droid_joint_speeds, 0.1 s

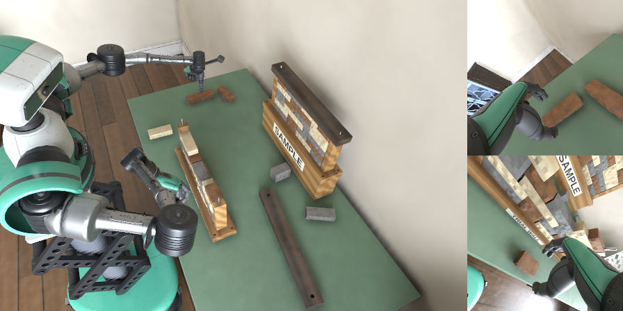R joints 85 35 -109 135 44 -105 101, 306 -108 880, -16 -33 -93, 99 -10 -14, 64, tips 15 7 124, 24 87 126, 7 87 125, -10 40 66, -22 39 60. L joints 81 41 -85 56 48 -91 106, 602 439 902, -1 0 -100, -3 -100 0, 64, tips 15 -7 124, 23 -86 126, 6 -86 126, -10 -41 66, -22 -39 60. Torso joints 288. Base. Camera 277 -719 1837, 25 58 -78, 92 -40 0

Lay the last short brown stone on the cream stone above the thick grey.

[0.00, 0.01, 0.00, 0.01, 0.00, 0.00, 0.00, 0.33, 0.000, 0.000, 0.000, 0.000, 0.000, 0.000, 0.000, 0.000, 0.000, 0.000, 0.000, 0.000, 0.000, 0.000, 0.000, -0.11, -0.30, 0.03, -0.66, -0.02, 0.20, -0.03, 0.32, 0.000, 0.000, 0.000, 0.000, 0.000, 0.000, 0.000, 0.000, 0.000, 0.000, 0.000, 0.000, 0.000, 0.000, 0.000, 0.000, 0.000, 0.000, 0.00]
